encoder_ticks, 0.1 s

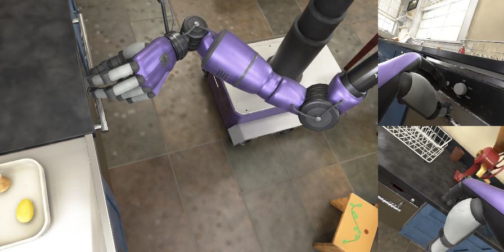R joints 67 31 -41 102 38 -99 42, 867 -274 944, 0 0 -100, 100 0 0, 168, tips 26 -18 216, 37 182 218, 7 183 219, -22 184 213, -49 181 180. L joints 29 8 -48 89 -66 -74 136, 921 155 760, 94 -8 -34, -25 -85 -47, 53, tips 27 -42 218, 41 -121 220, 11 -121 219, -17 -70 116, -37 -68 104. Torso joints 353. Camera 891 655 1504, -23 -35 -91, -95 30 12
2806,2399,1585,3214,2485,917,2523,168,26,-18,216,37,182,218,7,183,219,-22,184,213,-49,181,180,2381,2139,1505,3059,1297,1206,3594,53,27,-42,218,41,-121,220,11,-121,219,-17,-70,116,-37,-68,104,353

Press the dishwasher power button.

2806,2399,1585,3214,2484,917,2523,168,26,-18,216,37,182,218,7,183,219,-22,184,213,-49,181,180,2382,2139,1505,3057,1297,1207,3595,53,26,-42,218,42,-122,220,11,-121,219,-17,-71,116,-36,-68,104,353
